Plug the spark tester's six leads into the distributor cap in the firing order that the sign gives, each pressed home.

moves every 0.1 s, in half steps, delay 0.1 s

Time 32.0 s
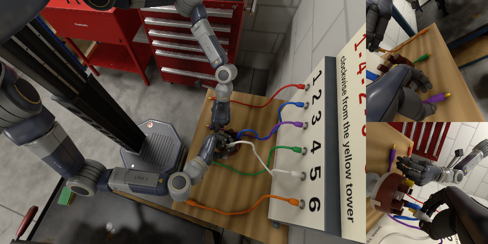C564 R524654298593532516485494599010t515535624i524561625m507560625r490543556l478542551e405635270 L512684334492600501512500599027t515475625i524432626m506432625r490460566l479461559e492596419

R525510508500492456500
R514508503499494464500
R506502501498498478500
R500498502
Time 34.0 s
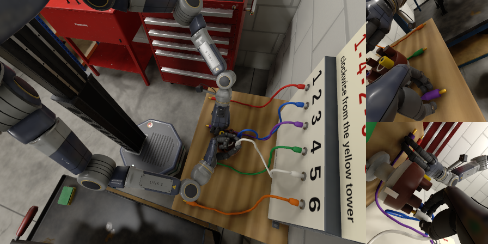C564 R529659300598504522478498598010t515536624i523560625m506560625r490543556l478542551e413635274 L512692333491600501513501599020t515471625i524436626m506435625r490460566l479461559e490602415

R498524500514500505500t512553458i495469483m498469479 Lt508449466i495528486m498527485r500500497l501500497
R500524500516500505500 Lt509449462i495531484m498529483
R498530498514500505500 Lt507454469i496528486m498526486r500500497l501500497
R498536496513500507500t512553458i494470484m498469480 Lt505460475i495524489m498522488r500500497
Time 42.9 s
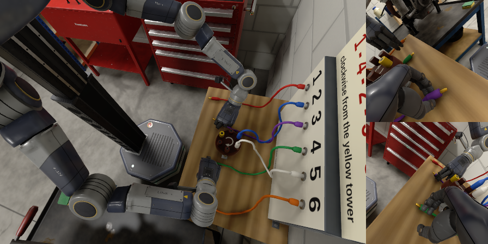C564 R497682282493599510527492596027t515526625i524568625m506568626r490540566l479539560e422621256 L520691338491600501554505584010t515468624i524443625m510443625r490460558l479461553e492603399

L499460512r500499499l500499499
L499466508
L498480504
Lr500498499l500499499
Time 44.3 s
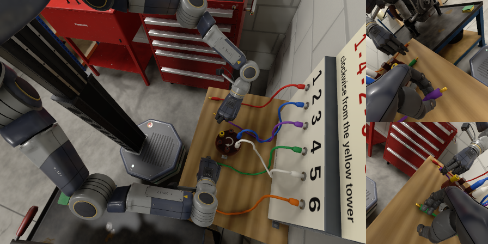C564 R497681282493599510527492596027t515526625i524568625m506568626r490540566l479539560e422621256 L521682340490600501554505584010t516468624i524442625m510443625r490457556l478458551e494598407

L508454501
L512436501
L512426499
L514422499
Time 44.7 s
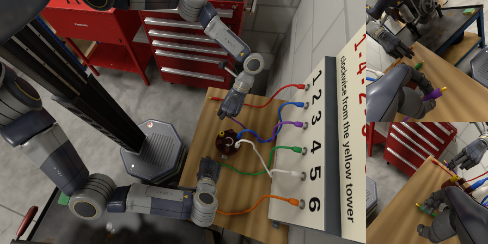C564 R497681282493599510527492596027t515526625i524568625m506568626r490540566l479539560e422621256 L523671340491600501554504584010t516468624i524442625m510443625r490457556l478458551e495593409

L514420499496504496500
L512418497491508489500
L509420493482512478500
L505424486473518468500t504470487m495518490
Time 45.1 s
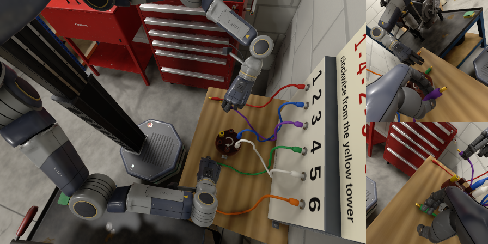C564 R497681282493599510527492596027t515526625i524568625m506568626r490540566l479539560e422621256 L527654339497600496558505581010t516468624i524442625m510443625r490457556l478458551e497584414

L504430474467520463500
L503438462463518463500
L498452448461514465500
L495466437461512465500
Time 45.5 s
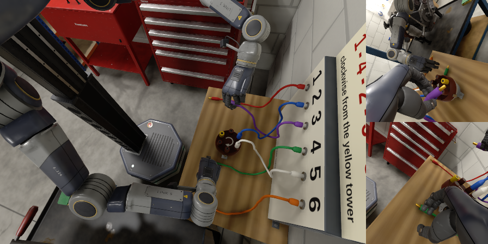C564 R497681282493599510527492596027t515526625i524568625m506568626r490540566l479539560e422621256 L529639331521593470570506571010t518468624i524442625m509444625r490457556l478458551e496581424

L492480431461508465500
L488488429459506464500t500469487m496515492
L482500428459502464500t500483492i498511496m499503500
L478510432459498464500i498513496
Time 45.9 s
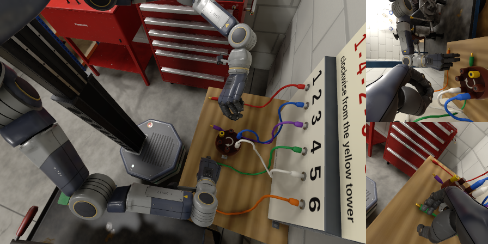C564 R497681282493599510527492596027t515526625i524568625m506568626r490540566l479539560e422621256 L528635314541572444576507564000t518453619i523445624m506458618r490457556l478458551e493590425

L474516452466498471500t497508505i501501501m501492507r500503510l501503509
L484512481483498487500t497507505i500502501
L494504499t497505504i500504500r500502509
L498500502500500500500t497501502
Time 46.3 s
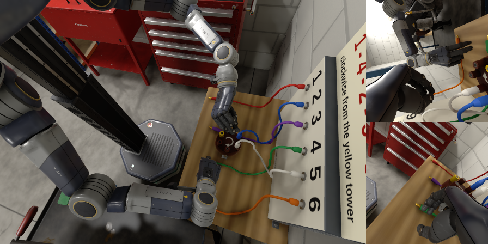C564 R497681282493599510527492596027t515526625i524568625m506568626r490540566l479539560e422621256 L525636306553552433576507565000t518456623i524445626m506455622r490460564l479461558e486604425

L496500502t498500500i499503499m500497502r500500499l500499499
Lt498499500i499503499r500500497l500500498
Lt498499499r500500498
L491494507503496506500t498502500i499501499m500495502r500500499
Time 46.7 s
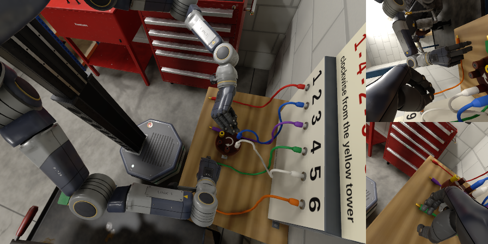C564 R497681282493599510527492596027t515526625i524568625m506568626r490540566l479539560e422621256 L525637306553552433576506565000t518455624i524445626m506454623r490460564l479461558e486604425

L485490517509492517500t498511501i500495500m501487503r500500501l501500501
L475506536516488527500t497518501i501489499m501480502r500500502l500500502
L465532555519486536500t498518501i500488500m501481501
L469556560521484538500m500489500
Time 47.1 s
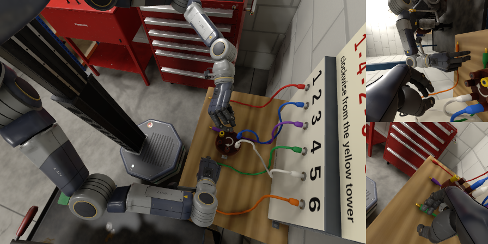C564 R497681282493599510527492596027t515526625i524568625m506568626r490540566l479539560e422621256 L521638311548565441570512570013t515467624i525439625m507439625r490460565l479461559e488599428

L477576554523484538500t500505500i499496500
L486590547523484540500
L492596542521484540500
L495596534521484538500
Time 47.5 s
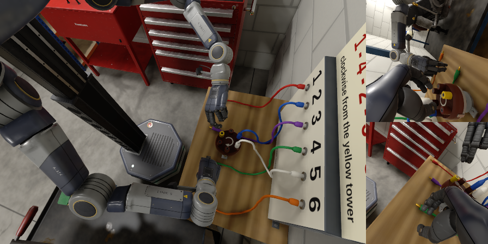C564 R497681282493599510527492596027t515526625i524568625m506568626r490540566l479539560e422621256 L516657324531586459556519581027t515474624i524432625m506432625r490460566l478461559e487596433

L497596530523484538500
L500586522523484540500
L503572516523484538500
L501552508519484534500
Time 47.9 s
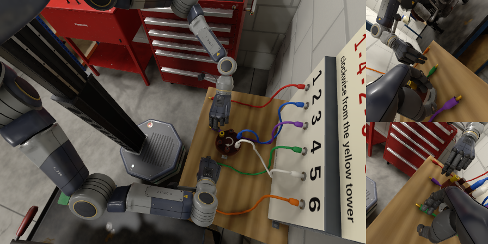C564 R497681282493599510527492596027t515526625i524568625m506568626r490540566l479539560e422621256 L515677330507597476539519590027t515474624i524432625m506432625r490460566l478461559e488601426

L502532502516488527500
L500516500511494515500
L498504500504498504500
L498498502
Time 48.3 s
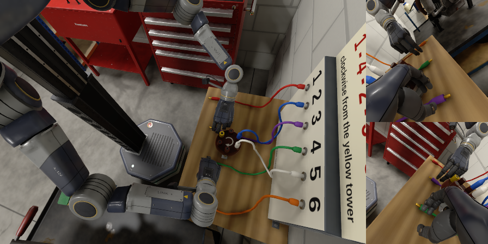C564 R497681282493599510527492596027t515526625i524568625m506568626r490540566l479539560e422621256 L515684331492599486529516594027t515474624i524432625m506432625r490460566l478461559e490602417

hold
L498498502500500500500
L498506502
L500514500
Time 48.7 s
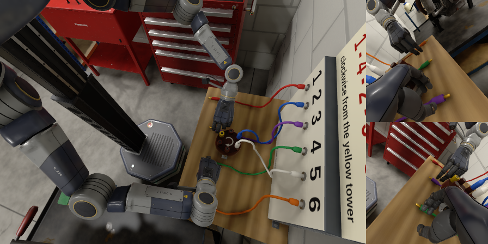C564 R497681282493599510527492596027t515526625i524568625m506568626r490540566l479539560e422621256 L515684331492599486529516594027t515474624i524432625m506432625r490460566l478461559e490602417

L498526500500500502500
L498534502
L498532502502500500500
L498520500
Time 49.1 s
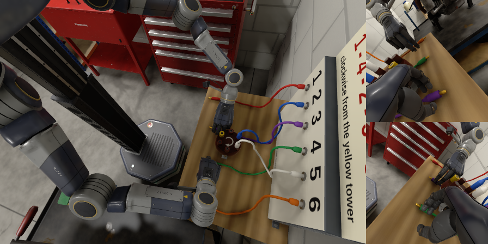C564 R497681282493599510527492596027t515526625i524568625m506568626r490540566l479539560e422621256 L515690331491599486529516594027t515474624i524432625m506432625r490460566l478461559e489605414

L498508500500500500500
L498506502
Lt499500500
hold
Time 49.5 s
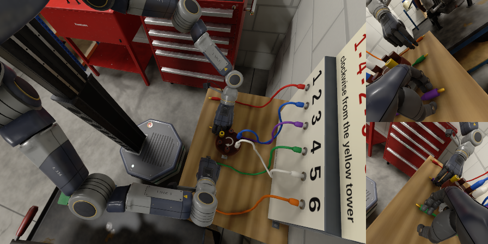C564 R497681282493599510527492596027t515526625i524568625m506568626r490540566l479539560e422621256 L516692331490599487529515594027t516474624i524432625m506432625r490460566l478461559e489607412

hold
L497502506500502500500t498501501
L501498512502504500500
L506498521506506499500t498502501
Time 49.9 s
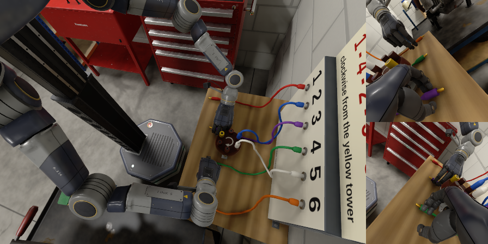C564 R497681282493599510527492596027t515526625i524568625m506568626r490540566l479539560e422621256 L516692332490599487530515594025t515472624i524432625m506432625r490460566l478461559e489606412

L510500527510510497500
L510500527514514497500t499503500
L510500527516516497500
L506500521514514497500
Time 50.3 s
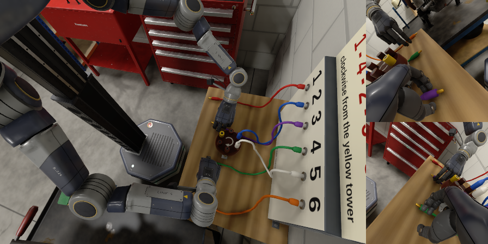C564 R497681282493599510527492596027t515526625i524568625m506568626r490540566l479539560e422621256 L518692337491600497538506592027t514474625i524432625m506432625r490460566l478461559e491604410

L503500514510508499500t501500500
L499500508504504498500t501499500
hold
hold
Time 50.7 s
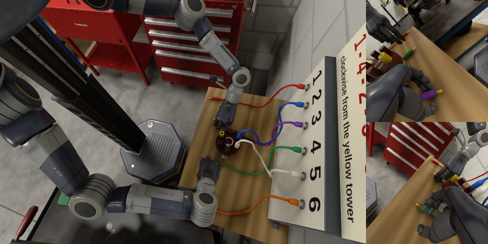C564 R497681282493599510527492596027t515526625i524568625m506568626r490540566l479539560e422621256 L519692340492600503543500590028t514475625i524432625m506432625r490460566l478461559e492601407

Lm500501500
hold
hold
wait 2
L498500502
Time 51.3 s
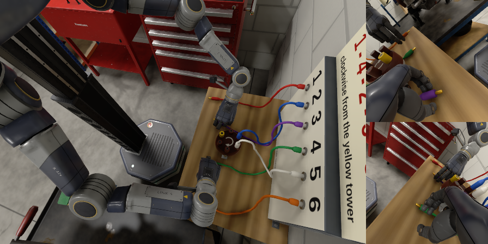C564 R497681282493599510527492596027t515526625i524568625m506568626r490540566l479539560e422621256 L519692340493600503543500590028t515475625i524432625m506432625r490460566l478461559e492601407

hold
hold
L498500498500514498500
L501500494498526498500
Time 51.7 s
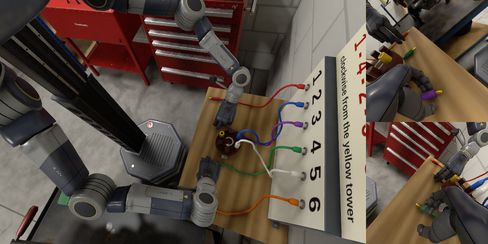C564 R497681282493599510527492596027t515526625i524568625m506568626r490540566l479539560e422621256 L519692340493600503547500588027t515475625i524432625m506433625r490460566l478461559e492601406

L501498492498528496500
L499498494498524496500
L498500496
L496502500500504500500
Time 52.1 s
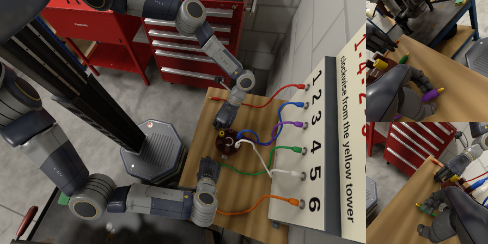C564 R497681282493599510527492596027t515526625i524568625m506568626r490540566l479539560e422621256 L520692339496600503560500580027t515475625i524432625m506433625r490460566l478461559e492602400

L496502502m500499500
Lm500498500
Lt500499500
Lt500495500i500504500m500503501
Lt500494500i500505500
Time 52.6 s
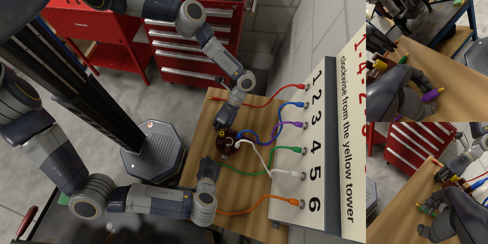C564 R497681282493599510527492596027t515526625i524568625m506568626r490540566l479539560e422621256 L520692338496600503561500579027t515475625i524432625m506432625r490460566l478461559e492602398

Lm500504500
Lt500495500i500505500m500505500
Lt500495500i500505500m500505500
Lt500495500i500505500m500505500
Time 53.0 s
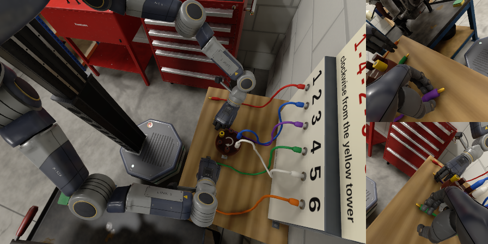C564 R497681282493599510527492596027t515526625i524568625m506568626r490540566l479539560e422621256 L520692338496600503561500579015t515468625i524439626m506438625r490460566l478461559e492602398

Lt500499500i499500500m500505500
Lt501492498i499504499m500503499
Lt502480492i498509496m499508496r500500498l501499498
Lt503469486i498515494m499512493r500500497
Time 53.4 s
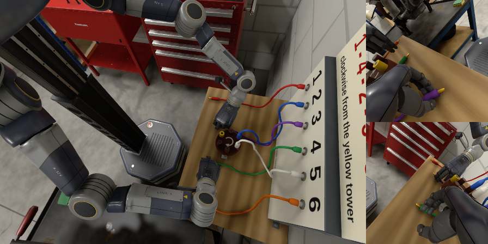C564 R497681282493599510527492596027t515526625i524568625m506568626r490540566l479539560e422621256 L520692338496600503561500579012t515467625i523440626m506439625r490460565l479461559e492602398

Lt503468486i498516494m499514493l501499497
Lt503470487r500500497
Lr500500497l500500498
Li496515494l500500498
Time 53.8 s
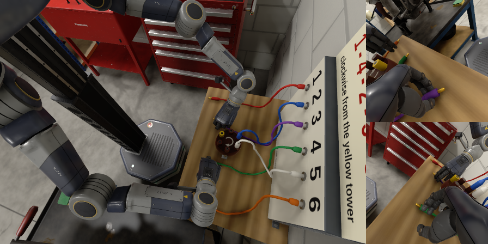C564 R497681282493599510527492596027t515526625i524568625m506568626r490540566l479539560e422621256 L520692338496600503561500579011t515466624i525441625m506440625r490460562l479460556e492602398

Lr500500497l500500498
L498498504
L499484506496496504500r500499497l500499498
L503464508491494509500
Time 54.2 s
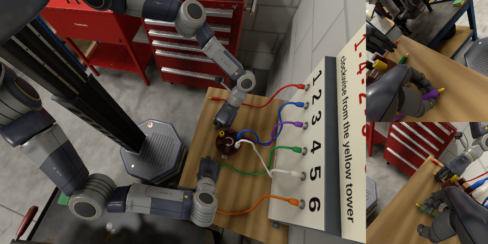C564 R497681282493599510527492596027t515526625i524568625m506568626r490540566l479539560e422621256 L520692339495600503561500579011t515466624i523441625m506440625r490460559l479460554e492602398

L507444513481490514500
L505430514472488518500r499499498l500499498
L505432514466486517500
L505438510461486515500
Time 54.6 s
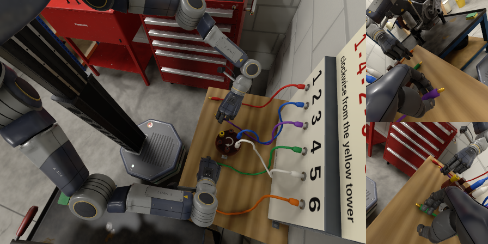C564 R497681282493599510527492596027t515526625i524568625m506568626r490540566l479539560e422621256 L521679340485598486553520582011t515466624i523441625m506440625r490459557l478459552e493600407

L503442508459488511500r500498499
L501444508457488506500
L501446506458488502500
L502446502458488500500
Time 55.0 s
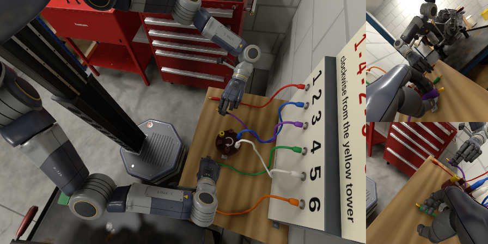C564 R497681282493599510527492596027t515526625i524568625m506568626r490540566l479539560e422621256 L522667341482587455543549576011t515466624i523441625m506440625r490457556l478458551e489604419

L502444498458488494500
L503446494459490488500
L503450492461490485500
L501456490467492483500
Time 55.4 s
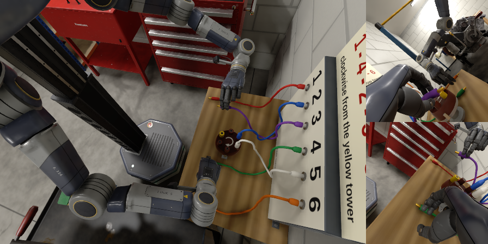C564 R497681282493599510527492596027t515526625i524568625m506568626r490540566l479539560e422621256 L524653339493567427542569559011t515466624i523441625m506440625r490457555l478458551e481611427

L501468490477494484500
L501482492487496489500
L498492496493498493500
hold
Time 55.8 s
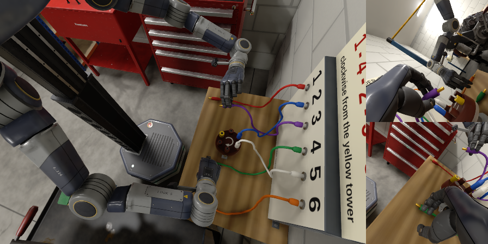C564 R497681282493599510527492596027t515526625i524568625m506568626r490540566l479539560e422621256 L525648337500559419546572552011t515466624i523440625m506440625r490457555l478458551e478613428

hold
L499492494493498493500
L499488484485498483500
L498482472478496472500
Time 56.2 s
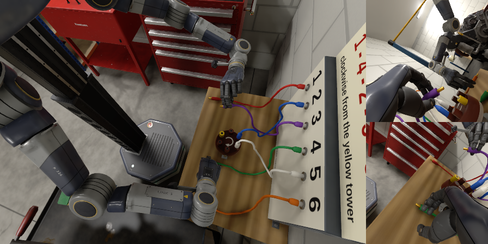C564 R497681282493599510527492596027t515526625i524568625m506568626r490540566l479539560e422621256 L525647336504555417549572550011t515466624i523440625m506440625r490457555l478458551e478614428

L497480464475494464500
L495482459477492458500
L496486455484488456500
L492490451490484455500
